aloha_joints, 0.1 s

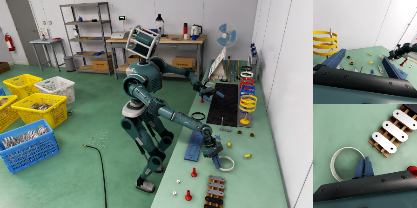R joints 90 45 -119 54 82 -46 55, 644 -489 28, 41 -28 -87, -57 -82 0, 4. L joints 68 33 -82 105 -8 -31 81, 578 -27 213, 76 -64 -9, -64 -76 1, 110. Torso joints 361. Base. Camera 651 -1379 887, -32 82 -47, 94 34 -6
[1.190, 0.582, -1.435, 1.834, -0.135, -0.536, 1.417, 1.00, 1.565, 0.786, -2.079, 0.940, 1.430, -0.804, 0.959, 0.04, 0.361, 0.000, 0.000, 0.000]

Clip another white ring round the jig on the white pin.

[1.186, 0.599, -1.431, 1.848, -0.135, -0.537, 1.417, 1.00, 1.653, 0.808, -2.090, 1.030, 1.410, -0.878, 0.999, 0.00, 0.362, 0.000, 0.000, 0.000]
